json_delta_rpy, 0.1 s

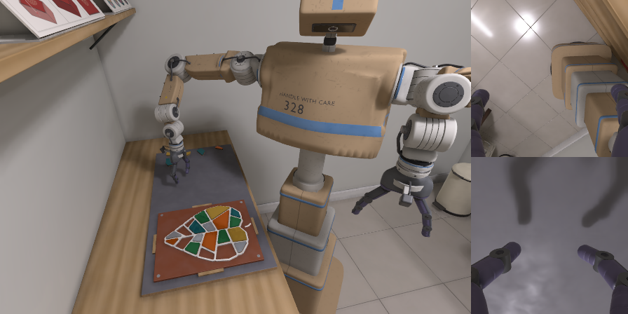R 191 -524 55, 0 1 -100, -100 -9 0, 61, tips 0 -39 146, 0 38 147. L 324 260 285, 0 0 -100, 0 -100 0, 126, tips 0 75 146, 0 -74 147. Base. Camera 868 157 753, -72 -42 -55, -49 87 -3

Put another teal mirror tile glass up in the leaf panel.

{"right": {"position": {"x": -13.8, "y": -22.8, "z": -0.1}, "rotation": {"roll": 0.1, "pitch": -0.1, "yaw": -6.5}}}
